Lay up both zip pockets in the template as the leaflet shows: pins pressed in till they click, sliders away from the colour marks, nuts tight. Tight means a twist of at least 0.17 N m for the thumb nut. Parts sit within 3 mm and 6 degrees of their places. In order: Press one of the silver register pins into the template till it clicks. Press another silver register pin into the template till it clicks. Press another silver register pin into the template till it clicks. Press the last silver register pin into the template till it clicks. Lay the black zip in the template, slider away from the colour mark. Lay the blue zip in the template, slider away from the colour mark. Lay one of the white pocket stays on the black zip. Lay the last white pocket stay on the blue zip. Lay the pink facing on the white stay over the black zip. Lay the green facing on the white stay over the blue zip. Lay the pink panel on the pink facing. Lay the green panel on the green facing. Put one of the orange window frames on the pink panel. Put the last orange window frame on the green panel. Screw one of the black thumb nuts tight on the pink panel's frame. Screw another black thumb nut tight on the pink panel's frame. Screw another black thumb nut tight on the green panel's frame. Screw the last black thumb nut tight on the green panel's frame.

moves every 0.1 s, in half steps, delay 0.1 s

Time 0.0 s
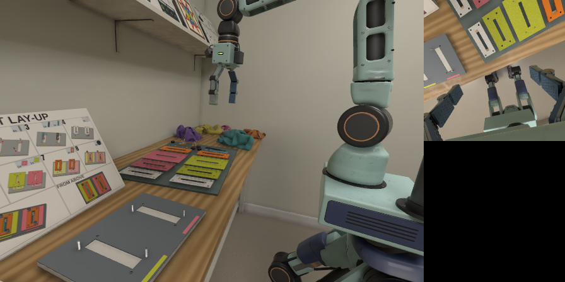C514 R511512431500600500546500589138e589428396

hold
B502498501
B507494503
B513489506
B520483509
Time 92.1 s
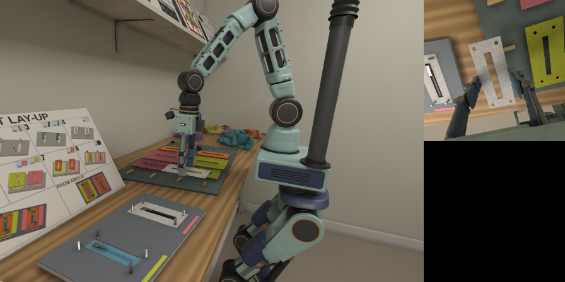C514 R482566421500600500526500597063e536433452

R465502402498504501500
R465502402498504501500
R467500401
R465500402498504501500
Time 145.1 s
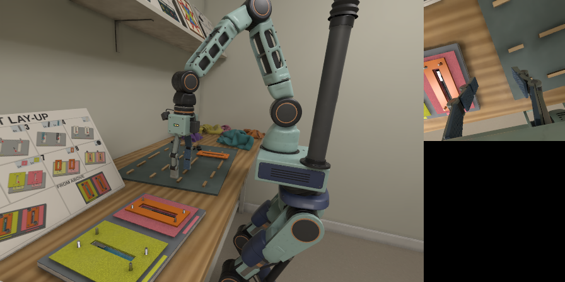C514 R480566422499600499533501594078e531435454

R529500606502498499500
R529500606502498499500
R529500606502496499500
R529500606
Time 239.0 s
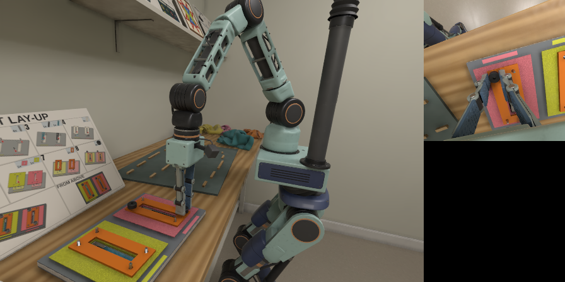C514 R486576380500600500454500411023e521443430

R501504497499608498500
R501504497501608497500
R501504497501608497500
R501504497500608500500
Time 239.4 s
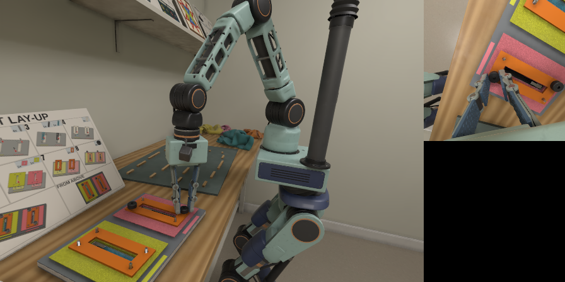C514 R486576380500600500403500475023e525442425

R499504498500608500500
R499504498500608500500
R499504498500610500500e521502470
R499504498500608500500
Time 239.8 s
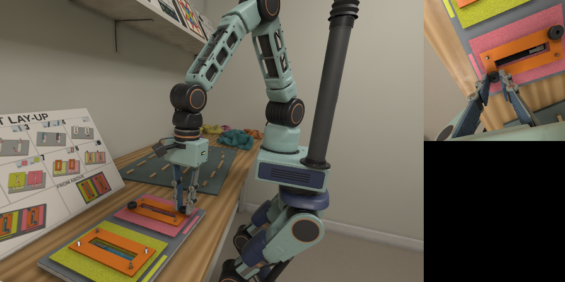C514 R486576380500600500416500554023e530442420

R499504498500608500500
R499504498500608500500
R499504498500608500500
R497504499500608500500
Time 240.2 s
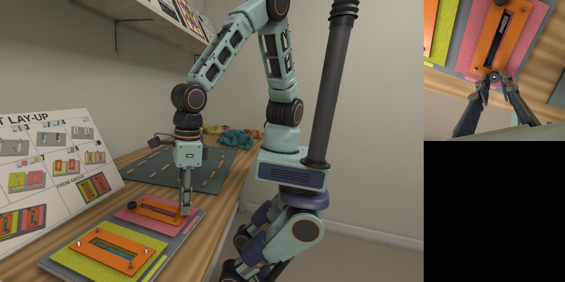C514 R486576379500600500484500599023e535442414

R497506499500608500500
R497506499500610500500
R498506501500610500500e523508467
R498506501500608500500
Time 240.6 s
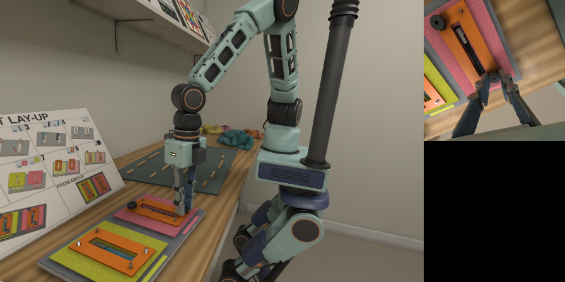C514 R486576379500600500562500578023e538443409

R500506500501606502500
R500506500501608502500
R500506500500608500500
R500506500502610499500
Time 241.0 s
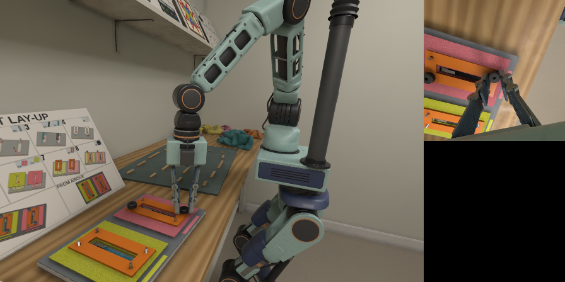C514 R486576379500600500600500508023e544445402

R500506500502610499500
R500506500501608502500
R501506502501602502500
R503504501502564499500
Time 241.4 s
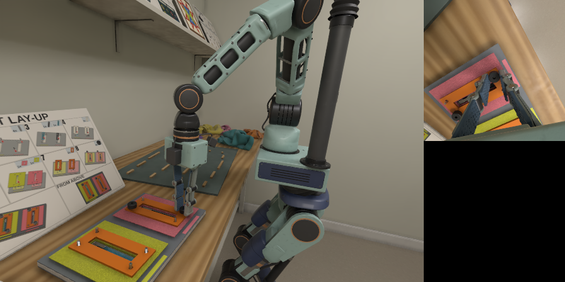C514 R486576379500600500573500431023e549448396

R502504499502522499500
hold
hold
R502504499499500498514
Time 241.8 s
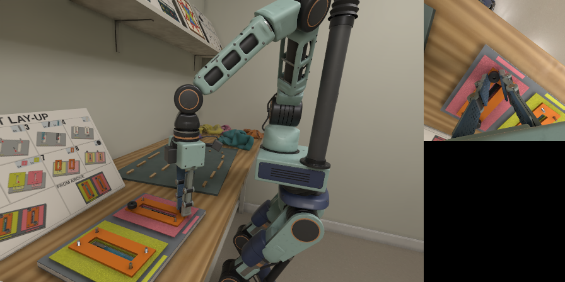C514 R486576379500600500550500414023e551449393

R502504499499500498510
hold
R501500502
R501498502
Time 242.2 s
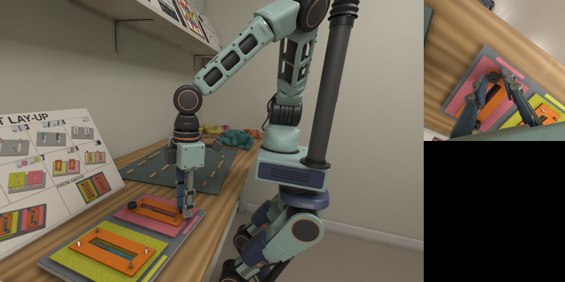C514 R486576379500600500550500413033e550450393

R501484502
R499470503500496500500e516490509
R499458511501484502500
R499454523500470500500
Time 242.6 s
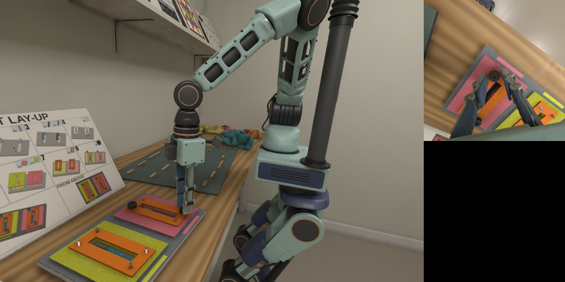C514 R486573379500600500551500414033e552448395

R496466546500464500500
R494486565502464499500
R496496575502464499500
R495498578500464500500
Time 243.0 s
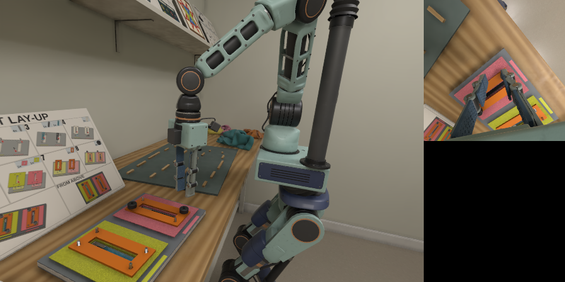C514 R486566389500600500571500430033e552442404

R495500578500464500500
R496500575502464499500
R496500575502462499500
R495500578502462499500
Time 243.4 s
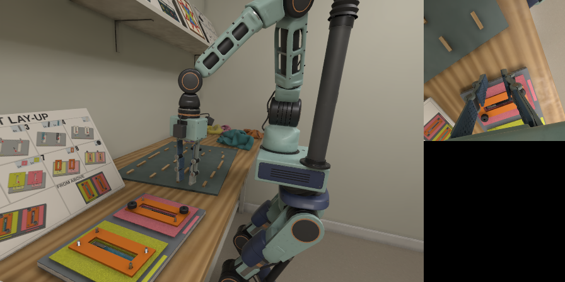C514 R485566406500600500588500452033e549437414

R495500580502464499500
R496500577502464499500
R496500577500464500500
R496500577500464500500
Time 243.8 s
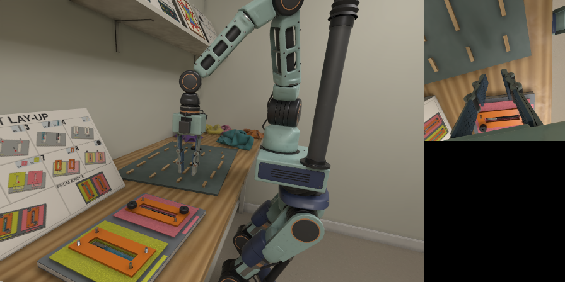C514 R484566423500600500598500479033e545434423

R495500578502464499500
R496500575502464499500
R496500577502462499500
R495500580503462501500
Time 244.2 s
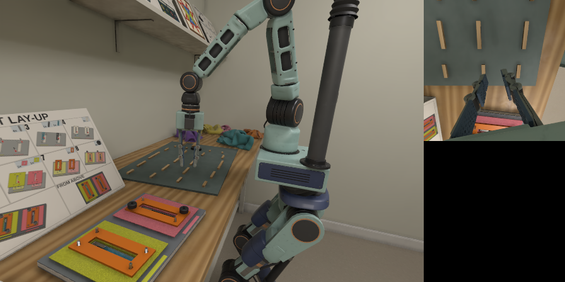C514 R483566439500600499600500507033e542433431

R495500578503464501500
R496500577502464499500
R496500577502462499500e479504520
R496500575500462500500e479504518
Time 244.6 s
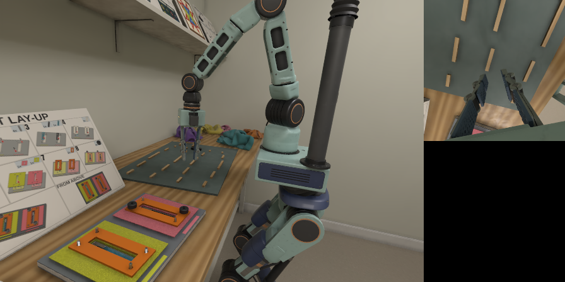C514 R482566457500600500594500534033e539433438

R496500575500464500500e477506525
R497502579502464499500
R497502579502462499500
R496500575502464499500
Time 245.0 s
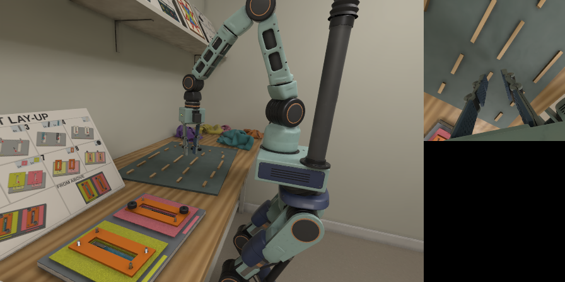C514 R481566474500600499580500559033e534434444

R496500575502464499500
R496500577500462500500
R496500577500462500500
R496500577500464500500
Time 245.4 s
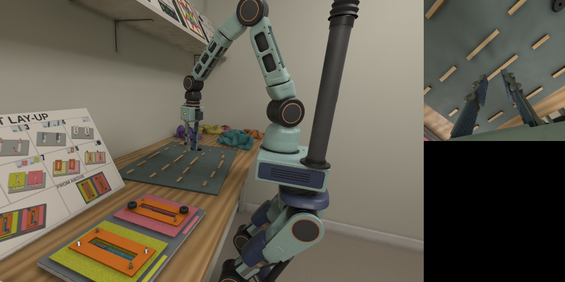C514 R480566490500600500560500580033e529436451

R496500577503464501500
R496502575503464501500
R496500577500464500500
R496500577500464500500
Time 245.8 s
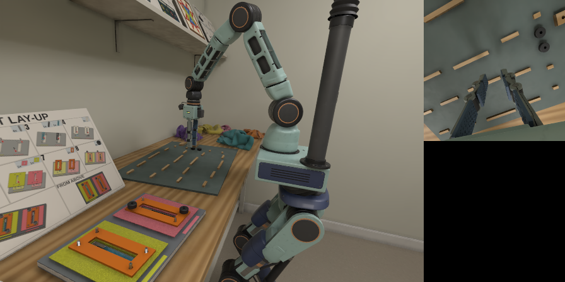C514 R480566507500600500536500593033e525438460

R498500575500464500500
R498500575501464502500e482520540
R496502577501464502500e484522541
R496504577502462499500
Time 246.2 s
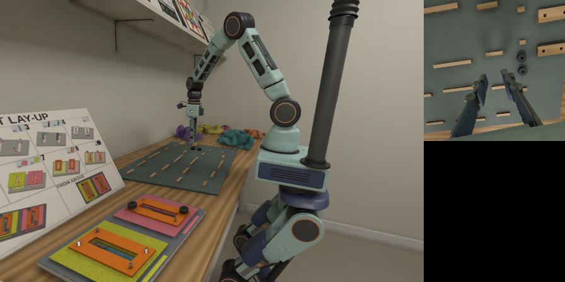C514 R479566524500600499509501600033e521443470

R498514568502462499500
R496526556501464502500
R498534537501464502500
R499534515501466502500
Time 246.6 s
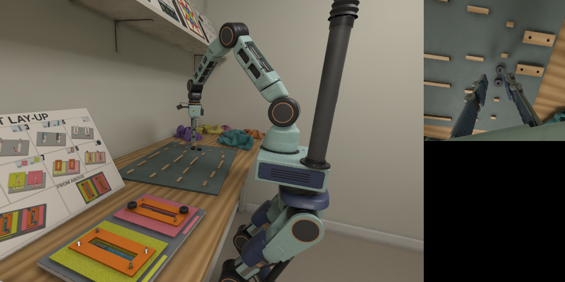C514 R478569539500600499480501598033e518449481

R499520503503480501500
R500506500502494499500
hold
hold
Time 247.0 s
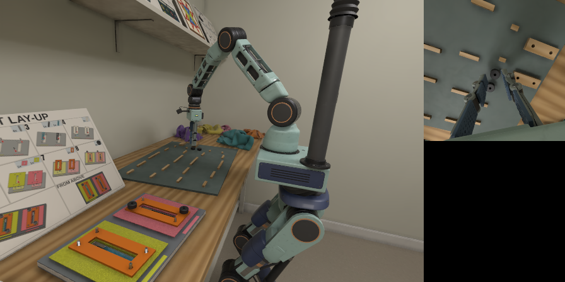C514 R478574541500600500464500593033e517451484

hold
hold
R500514500
R501526502
R501530502
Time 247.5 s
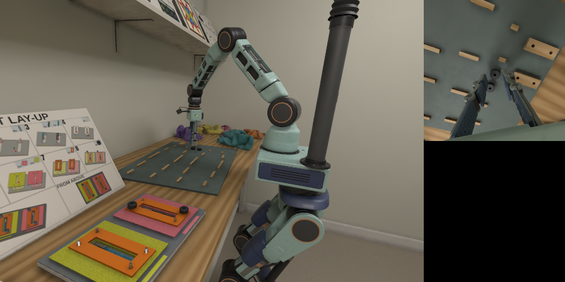C514 R478575541500600500464500593033e516451485

R500524500
R499516498
R500508500
hold
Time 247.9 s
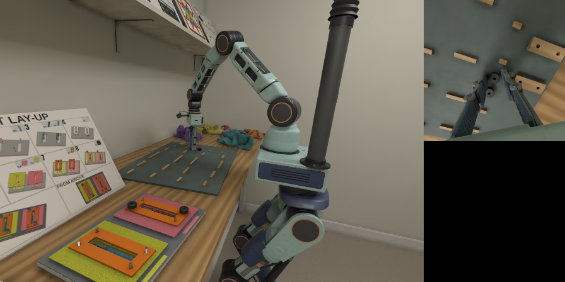C514 R478580542500600500464500593033e515454486

hold
R499500498500500500485
hold
hold
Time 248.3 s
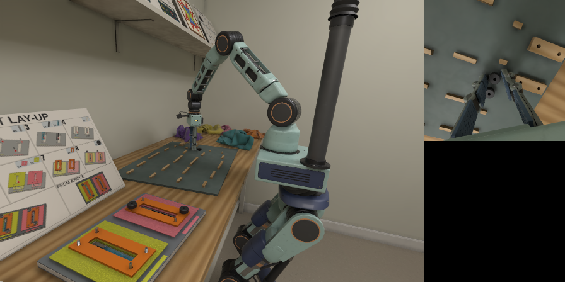C514 R478580542500600500464500593031e515454487

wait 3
R500500500500500500494
hold
hold
R501486502
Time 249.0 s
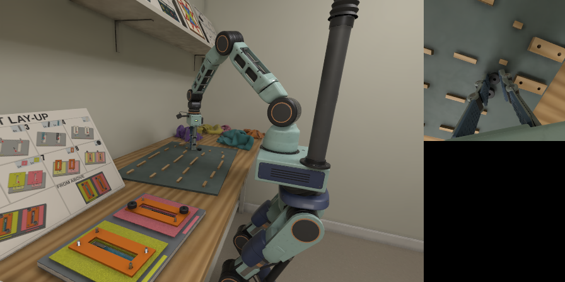C514 R478580542500600500464500593023e515454486

R500470500500498500500
R497450492500484500500
R495438479500470500500
R490444451500464500500
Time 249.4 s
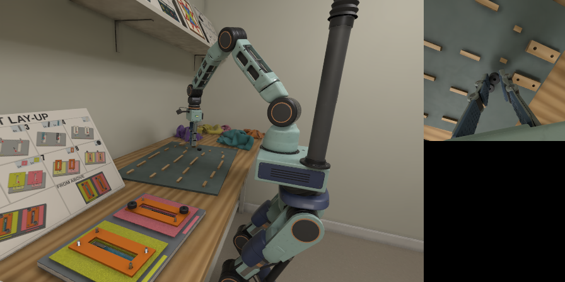C514 R477572540500600500457500590023e517451485

R484462427500462500500
R481482413499462498500
R480494408499462498500
R480500408498464501500
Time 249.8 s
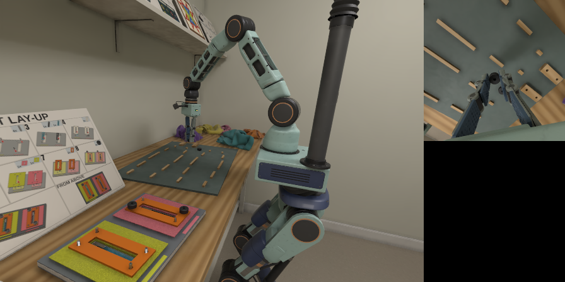C514 R474565524500600501433500574023e523443476

R481500407498464501500e508484461
R481500407500462500500
R479500406499462498500
R480500408497464499500
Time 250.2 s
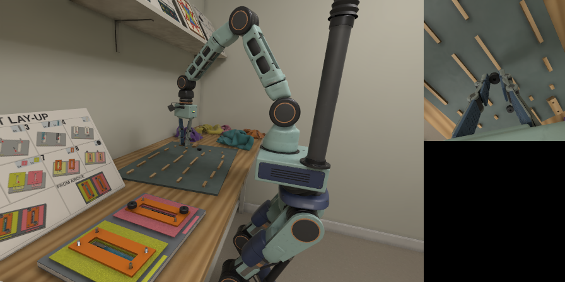C514 R470565504500600501414500552023e525439468

R480500408498464501500
R481500405498462501500
R481500405500462500500
R481500407500464500500
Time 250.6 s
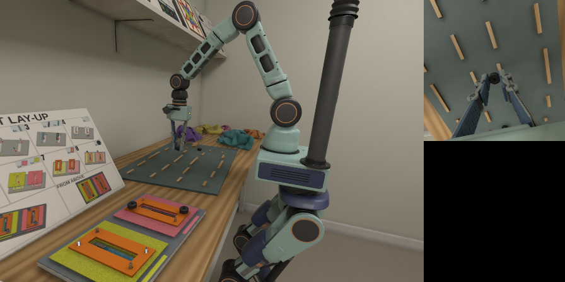C514 R466565483500600500403500525023e527438462

R481500407498464501500
R480498408498464501500
R480500408498462501500
R481500407498462501500
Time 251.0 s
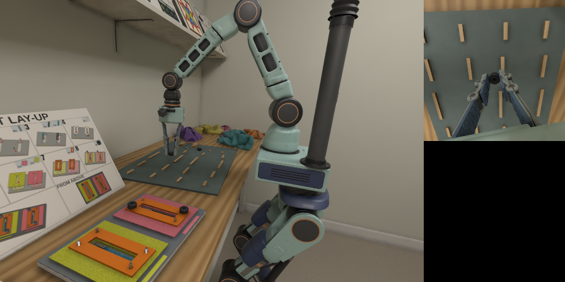C514 R461565463500600500400500497023e526437456

R481500405500464500500
R481500407500464500500
R481500407498464501500e483510468
R481500407498462501500e483512468
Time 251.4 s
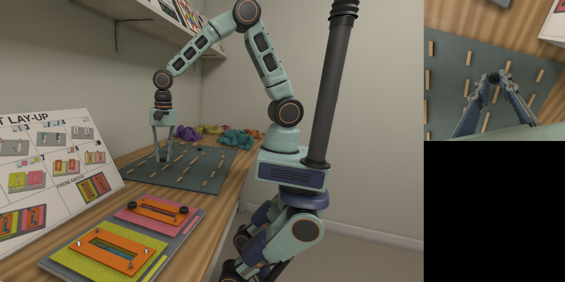C514 R457565442500600500405500469023e523439451

R481500405500462500500
R481500407500464500500
R479500406498464501500
R481500407498464501500
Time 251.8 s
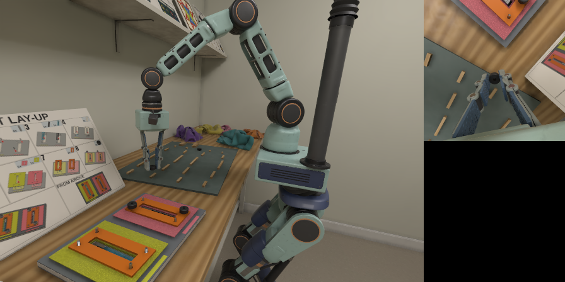C514 R453565422500600501418501443023e519442444

R481500407498462501500
R481500407498462501500
R480500408498464501500
R481500407499464503500
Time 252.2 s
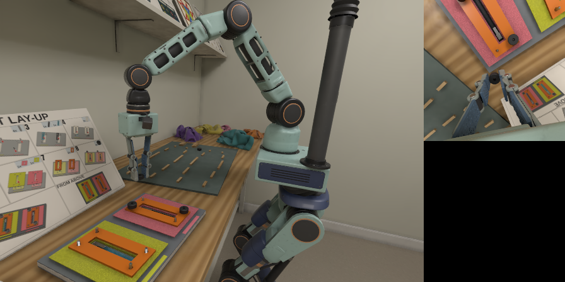C514 R448565401501600500437500422023e513447437

R481502407499462503500
R481500407498462501500
R480500408500464500500
R480500410501464502500
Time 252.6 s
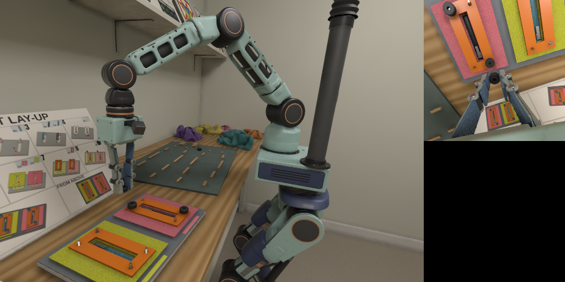C514 R444565380501600500462500407023e507455429

R481502407498464501500e480548448
R481502407498464501500e482554445
R482502409499462503500
R481508413499464503500
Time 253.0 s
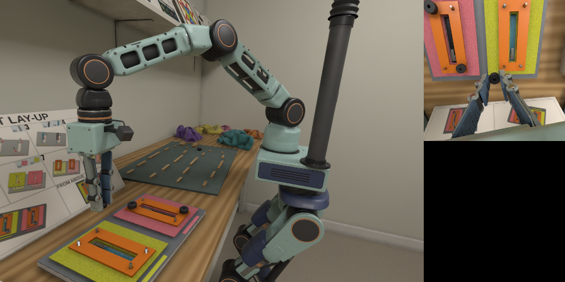C514 R440565360501600500490500401023e501467418

R481518420498464501500
R488536447498464501500
R494542475499466503500
R497526492499478503500
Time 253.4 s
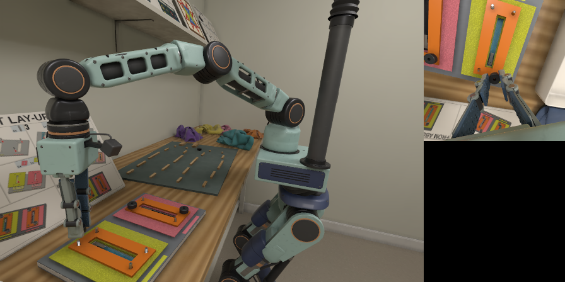C514 R437571345501600500518500402023e498483406

R499508498
hold
hold
R498502501
R497504499
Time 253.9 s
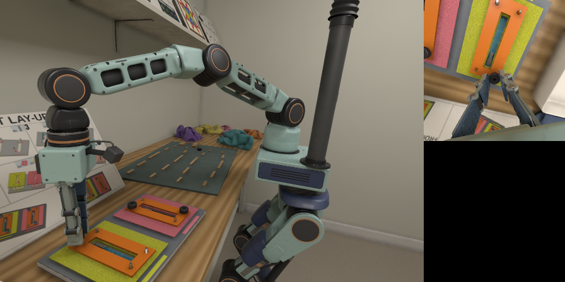C514 R437573345500600500524500403023e497485406

R497506499
R500506500
R500506500
R500510500
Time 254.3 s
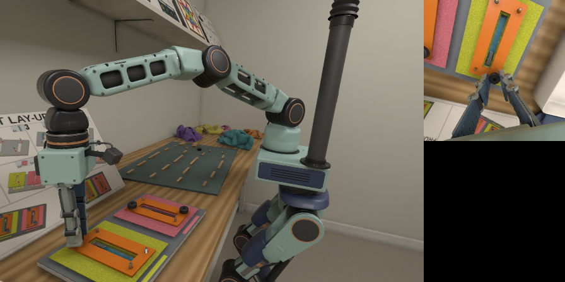C514 R436574345500600500524500403023e497486405

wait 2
R500502500
R500496500
R500494500
hold
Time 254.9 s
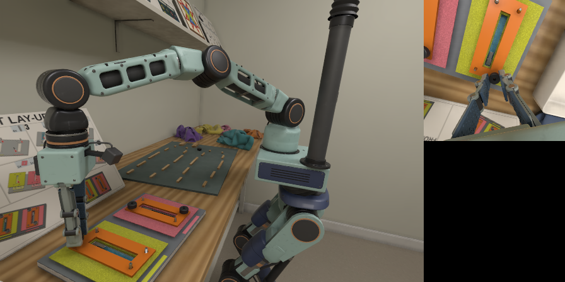C514 R436573345500600500524500403023e497486405

hold
hold
R501502502
R503504501
R501506502
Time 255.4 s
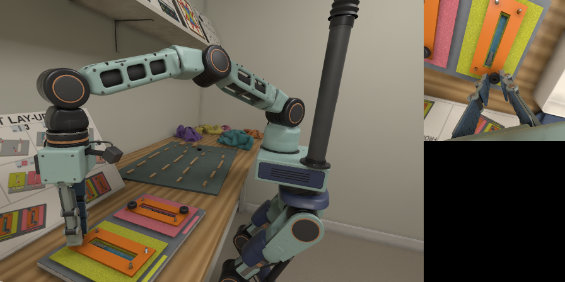C514 R437573345500600500524500403023e497486406

R500506500
R500506500
R500506500
hold
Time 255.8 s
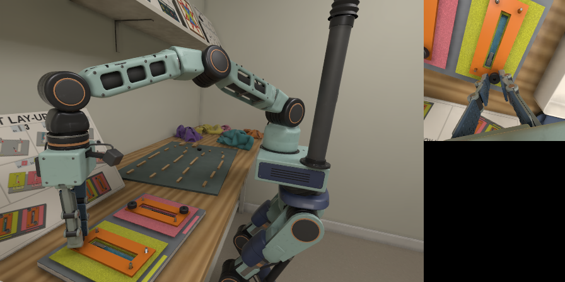C514 R437575345500600500524500403023e497486406

hold
hold
R500502500
R497504499500508500500
R497506499500546500500
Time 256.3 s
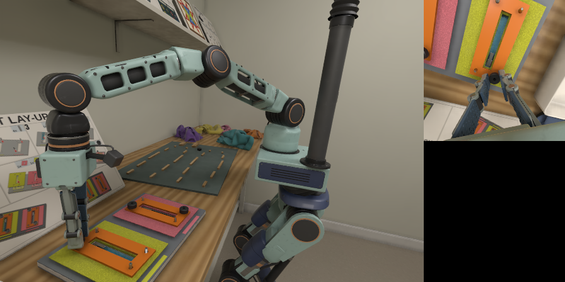C514 R437575345500600500524500403023e497486406

R499506498500588500500
R499506496500606500500
R497506499499608498500
R497506499499608498500
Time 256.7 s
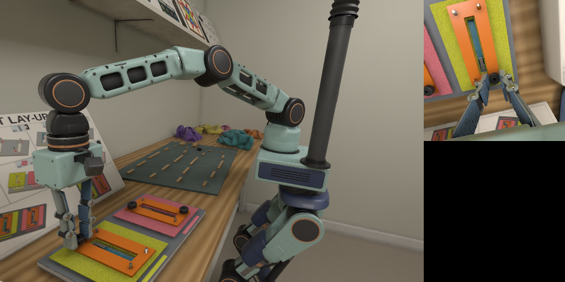C514 R437575345500600500460500408023e498486404

R497506499500610500500
R499506498502612499500
R499506498502610499500
R499506498500608500500
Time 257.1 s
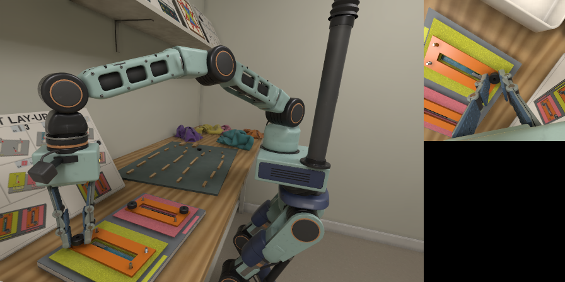C514 R436575344500600500405500468023e500486401

R499506498499608498500
R499506498499612498500
R501506497500612500500
R501506497500610500500
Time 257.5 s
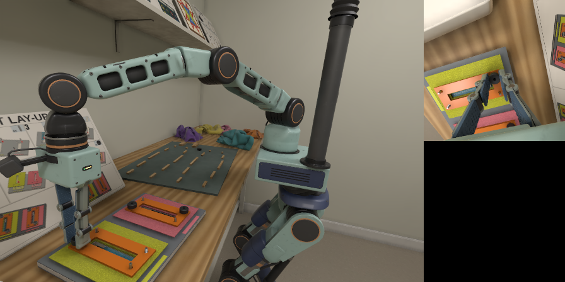C514 R436575344500600500413500549023e502486399

R501506497499610498500
R501506497499608498500
R503506497499610498500
R503506497499610498500
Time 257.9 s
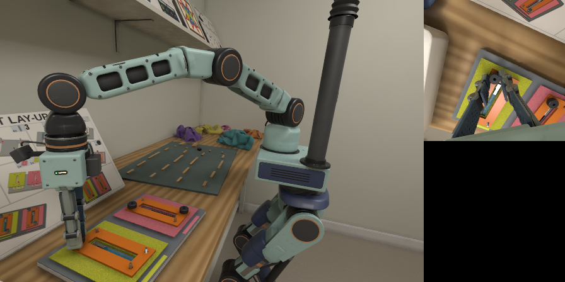C514 R435575345499600500477500597023e504486396

R503506497499610498500
R504506494499610498500
R504506494499610498500e516506484
R504506494500610500500
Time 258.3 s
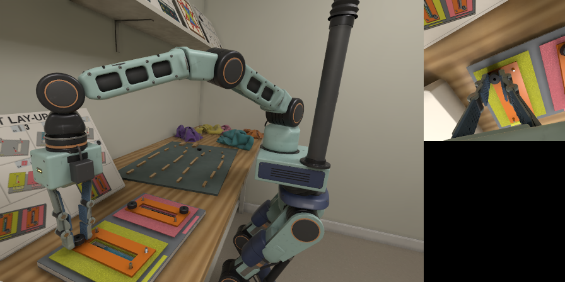C514 R435575345500600500557500582023e505487394

R504506492500610500500
R504506492500610500500
R504506492498610501500
R504506492498610501500
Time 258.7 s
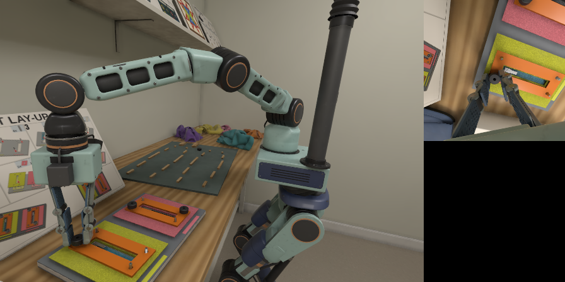C514 R436575345500600501599500512023e508488391

R503506491497602499514
R503506491500564500513
R503504495500520500500
hold
